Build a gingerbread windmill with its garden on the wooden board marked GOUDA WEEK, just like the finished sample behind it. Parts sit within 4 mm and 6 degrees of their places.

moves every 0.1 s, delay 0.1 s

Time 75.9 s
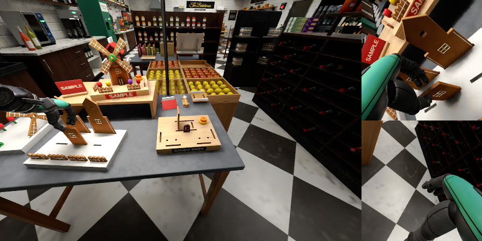C539 R620539288500600501557499582096t515488623i521606624m504606625r487607622l472604602e616520188 L393578337481598502495501400020t515470625i524436626m507436625r490460566l479461559e374537232 E496530

L500509500t500495500i500506500m500505500
Lt500495500i500506500m500506500
Lt500495500i500506500m500506500
Lt500495500i500506500m500506500
Lt500497499i500503499m500501499
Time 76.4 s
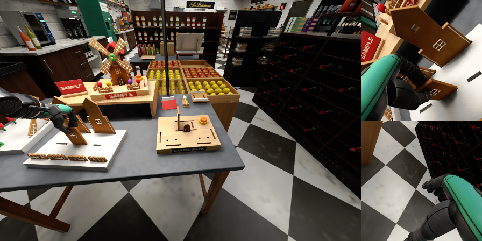C539 R620539288501600501557499582096t515488623i521606624m504606625r487607622l472604602e616520188 L393582337481598502496501400005t515464625i524444626m507444626r490460566l479461559e374538232 E496530

Lt501491497i499504498m499503498
Lt501486495i498505497m499505497r500500497l500500498
Lt502483494i498508497m499507497l501500497
Lt502485494r500500497
Lt502485495i498509497r500500497l501499498
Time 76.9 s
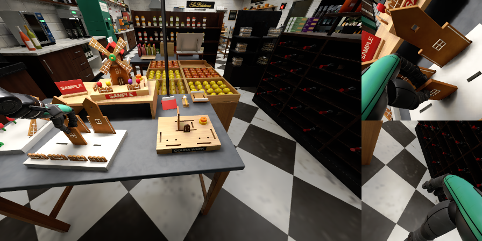C539 R620539288501600501557499582096t515488623i521606624m504606625r487607622l472604602e616520188 L393582337481598502496501400002t515462625i524445626m506445626r490460563l479461557e374538232 E496530

Lr500500497l501499498
Lr500500497l500500498
Lr500500497l500500498
hold
L500498500r500499498l500499498
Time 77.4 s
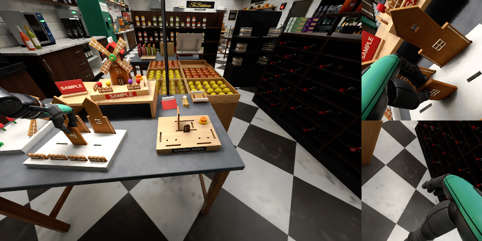C539 R620539288501600501557499582096t515488623i521606624m504606625r487607622l472604602e616520188 L393582337481598502496501400002t515462625i524445626m506445625r491460559l479460554e374538232 E496530

L500490500
L501481500
L503477500r499499499l500499499
L507477501e500493504
L518478502500503500500
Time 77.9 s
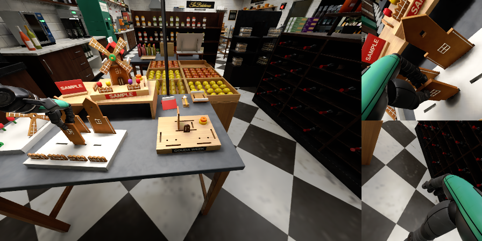C539 R620539288501600501557499582096t515488623i521606624m504606625r487607622l472604602e616520188 L394576337481598502496501400002t515462625i524445626m506445625r490459557l479459552e375537232 E496530

L531475504500506500500r500498499
L544474506499510501500
L553472507500513500500
L558473508500515500500
L559474508501516500500
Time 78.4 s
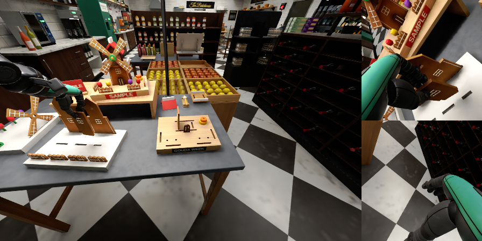C539 R620539288501600501557499582096t515488623i521606624m504606625r487607622l472604602e616520188 L411563340481598504483501401002t515462625i524445626m506445625r490457556l478458551e377534241 E496530

L559476510501518500500e515488533
L559478511500520499500
L560480514500522499500
L560482515501523499500
L559483517501523499500
